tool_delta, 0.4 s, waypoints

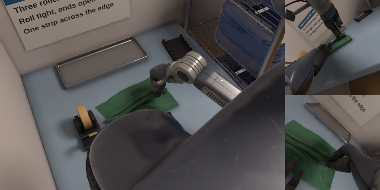R 32 762 626, -2 100 2, -56 -2 83, 0, tips 15 42 126, 24 51 126, 6 51 127, -10 43 56, -22 42 51. L 44 806 462, -25 90 36, 51 44 -74, 29, tips 55 -104 74, 27 -144 97, 5 -153 102, -18 -145 97, -40 -123 85. Base. Camera 1643, -3 78 62, 100 3 0

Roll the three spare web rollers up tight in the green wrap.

R499504509500500500500t501495499i500507501m501507499r500498506l501498505 L496516491500500501499t500500500i500500500m500500500r500500500l500501501 B500500500
